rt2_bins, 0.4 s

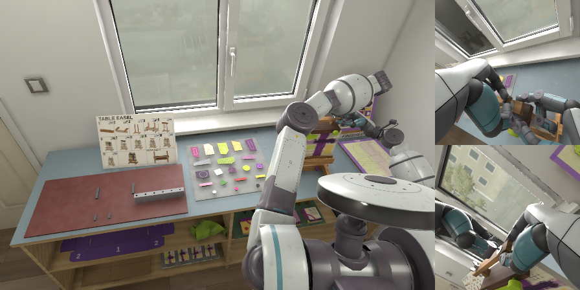R 843 -243 361, 2 100 -4, 100 -2 3, 8, tips 22 37 152, 24 77 154, 9 55 79. L 839 -220 384, -3 2 -100, -66 -76 0, 3, tips 25 -40 133, 27 -71 135, 9 -55 84. Base. Camera -215 347 1112, 75 0 -67, 2 -100 2

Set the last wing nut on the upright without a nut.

0 128 128 128 128 128 128 255 128 128 128 128 128 128 128 128 128 128 128 126 128 128 128 255 128 128 128 128 128 128 128 128 128 128 128 128
